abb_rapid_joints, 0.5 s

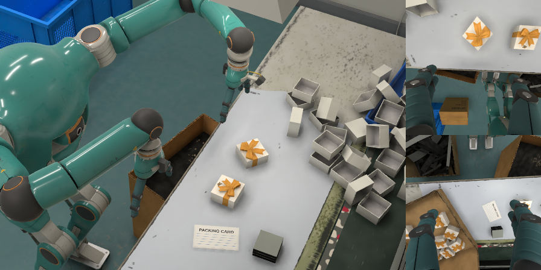R joints 139 64 -79 98 115 -98 -23, 492 -123 1002, 0 0 -100, 0 100 0, 126, tips 0 -75 146, 12 74 147, -12 74 147. L joints 124 86 -77 98 -74 97 -49, 520 316 944, 0 0 -100, 0 -100 0, 126, tips 0 75 145, 12 -74 147, -12 -74 147. Torso joints 343. Camera 968 -868 2157, -28 62 -73, 89 45 4
T_ROB_R: MoveAbsJ [138.7,63.7,-79.5,98.2,114.5,-98.3,-23.3], vmax, fine, tool0;
T_ROB_R: g_MoveTo 126.1;
T_ROB_R: Set_thumb [0.0,-74.9,145.6];
T_ROB_R: Set_index [11.5,73.6,146.8];
T_ROB_R: Set_middle [-11.5,73.6,146.8];
T_ROB_L: MoveAbsJ [123.8,86.3,-77.4,98.0,-73.9,97.2,-49.2], vmax, fine, tool0;
T_ROB_L: g_MoveTo 126.1;
T_ROB_L: Set_thumb [0.0,75.1,145.4];
T_ROB_L: Set_index [11.5,-74.0,146.6];
T_ROB_L: Set_middle [-11.5,-74.0,146.6];
Set_torso [343.0];

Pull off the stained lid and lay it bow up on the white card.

T_ROB_R: MoveAbsJ [132.2,74.3,-74.0,108.8,115.4,-83.7,-21.7], vmax, fine, tool0;
T_ROB_R: g_MoveTo 102.5;
T_ROB_R: Set_thumb [0.0,-59.9,145.0];
T_ROB_R: Set_index [11.5,57.3,146.2];
T_ROB_R: Set_middle [-11.5,57.3,146.2];
T_ROB_L: MoveAbsJ [122.9,77.4,-77.1,97.5,-77.9,93.0,-41.8], vmax, fine, tool0;
T_ROB_L: g_MoveTo 117.7;
T_ROB_L: Set_thumb [0.0,69.6,145.0];
T_ROB_L: Set_index [11.5,-67.7,146.1];
T_ROB_L: Set_middle [-11.5,-67.7,146.1];
